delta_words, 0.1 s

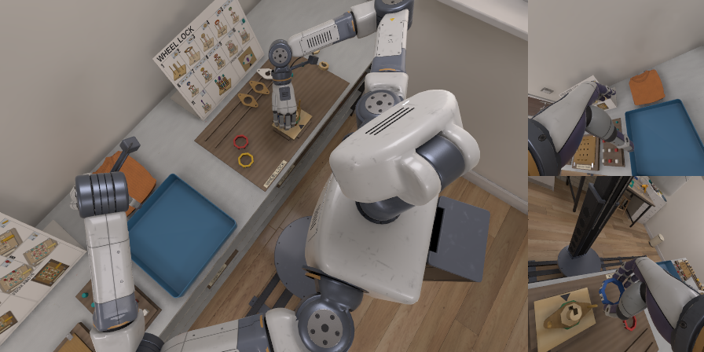R 53 884 533, -1 100 0, 15 1 -99, 54, tips 15 11 124, 21 80 126, 4 81 125, -13 75 122, -27 77 109. L -370 637 180, 0 100 0, 94 0 -35, 96, tips 15 12 123, 21 -106 124, 4 -106 125, -13 -107 122, -28 -104 102. Base. Camera 1880, -3 94 33, 100 3 0

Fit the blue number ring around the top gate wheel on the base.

R right 17 away 43 ccw 26 tipright 1 close 15t502508500i500495500m500498500r500500500l500500500 L right 0 B500500500
